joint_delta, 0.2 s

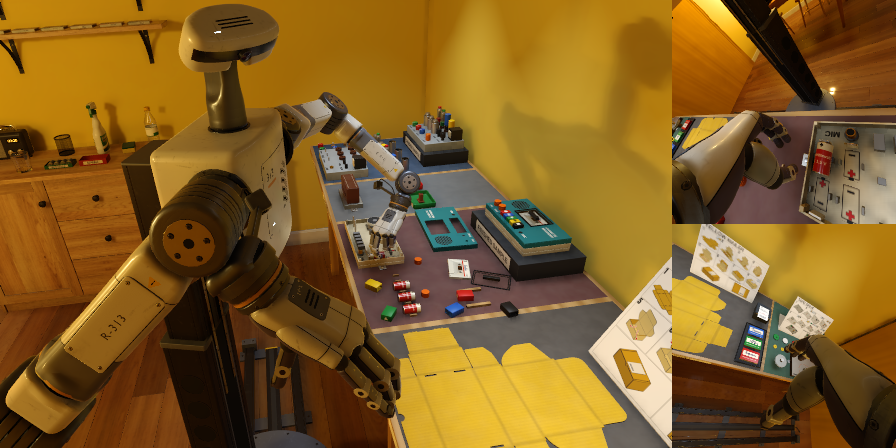R joints -50 71 95 119 93 -98 10, 326 -502 492, 0 0 -100, 100 0 0, 96, tips 15 -12 123, 21 106 124, 4 106 125, -13 107 122, -28 104 102. L joints 56 79 -96 90 -61 69 51, 310 438 71, 0 0 -100, 55 83 0, 34, tips 15 -22 124, 24 -71 125, 6 -71 125, -10 -40 66, -22 -39 60. Torso joints 820. Base. Camera 408 -871 891, -16 86 -48, 99 16 -5

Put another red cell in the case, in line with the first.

R500499499501500501500500 L531441486501414579432499t500500500i500500500m500501500r500500500l501500500 B500500500
